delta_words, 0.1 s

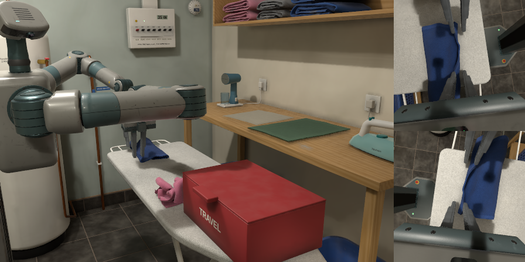R -248 456 1378, -10 98 20, 89 0 46, 23. L -302 456 1516, 12 97 -23, -89 0 -46, 21. Base. Camera 1369, 0 25 97, 100 2 0

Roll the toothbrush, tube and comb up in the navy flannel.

R left 5 up 19 near 8 tipaway 0 L left 7 up 19 near 4 open 5 B500500500
